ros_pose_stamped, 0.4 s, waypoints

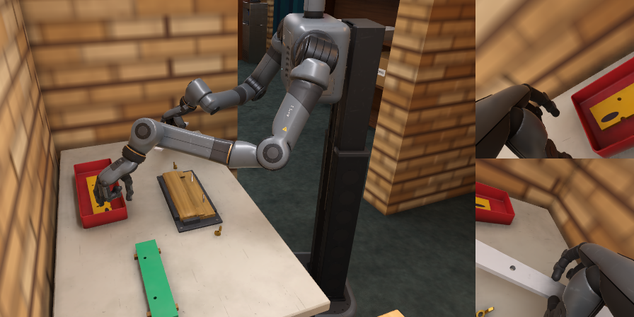R 540 -72 100, 4 0 -100, 90 -44 4, 12, tips 17 27 108, 26 65 109, 6 45 63, -14 43 56. L 643 369 98, 3 2 -100, -85 -52 -3, 38, tips 16 -9 124, 27 -84 125, 6 -44 75, -13 -40 67. Base. Camera 312 1267 696, -2 -89 -46, -100 2 0
right_pose: {position: {x: 0.5400, y: -0.0720, z: 0.0997}, orientation: {x: 0.848, y: 0.530, z: 0.017, w: 0.012}}
right_gripper: {position: 0.0115}
right_thumb: {thumb_x: 0.0170, thumb_y: 0.0270, thumb_z: 0.1077}
right_index: {index_x: 0.0256, index_y: 0.0649, index_z: 0.1095}
right_middle: {middle_x: 0.0056, middle_y: 0.0451, middle_z: 0.0631}
right_ring: {ring_x: -0.0136, ring_y: 0.0430, ring_z: 0.0560}
left_pose: {position: {x: 0.6428, y: 0.3687, z: 0.0979}, orientation: {x: -0.872, y: 0.489, z: -0.007, w: 0.014}}
left_gripper: {position: 0.0380}
left_thumb: {thumb_x: 0.0164, thumb_y: -0.0091, thumb_z: 0.1239}
left_index: {index_x: 0.0269, index_y: -0.0836, index_z: 0.1250}
left_middle: {middle_x: 0.0056, middle_y: -0.0436, middle_z: 0.0750}
left_ring: {ring_x: -0.0131, ring_y: -0.0401, ring_z: 0.0668}
base: {forward: 0.0000, left: 0.0000, turn_left: 0.000}

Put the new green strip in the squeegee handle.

right_pose: {position: {x: 0.5398, y: -0.0718, z: 0.1003}, orientation: {x: 0.848, y: 0.530, z: 0.018, w: 0.012}}
right_gripper: {position: 0.0000}
right_thumb: {thumb_x: 0.0195, thumb_y: 0.0416, thumb_z: 0.1010}
right_index: {index_x: 0.0246, index_y: 0.0510, index_z: 0.1023}
right_middle: {middle_x: 0.0056, middle_y: 0.0451, middle_z: 0.0630}
right_ring: {ring_x: -0.0135, ring_y: 0.0431, ring_z: 0.0559}
left_pose: {position: {x: 0.5583, y: 0.4915, z: 0.0953}, orientation: {x: -0.870, y: 0.493, z: -0.005, w: 0.013}}
left_gripper: {position: 0.0393}
left_thumb: {thumb_x: 0.0163, thumb_y: -0.0093, thumb_z: 0.1239}
left_index: {index_x: 0.0265, index_y: -0.0838, index_z: 0.1250}
left_middle: {middle_x: 0.0056, middle_y: -0.0434, middle_z: 0.0743}
left_ring: {ring_x: -0.0133, ring_y: -0.0400, ring_z: 0.0663}
